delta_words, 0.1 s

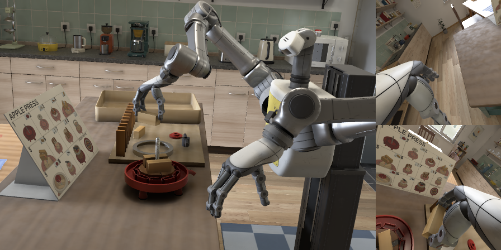R -110 404 1350, 0 100 -1, -86 0 52, 73, tips 11 7 134, 25 96 135, 6 96 135, -11 90 131. L 130 414 771, 0 100 0, 92 0 38, 104, tips 9 10 133, 25 -112 135, 6 -113 135, -11 -113 131. Camera 625, 2 31 95, 100 -6 0

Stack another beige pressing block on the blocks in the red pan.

R right 1 up 10 near 35 cw 10 close 14t499524498i499485500m500491500r500500500 L right 0
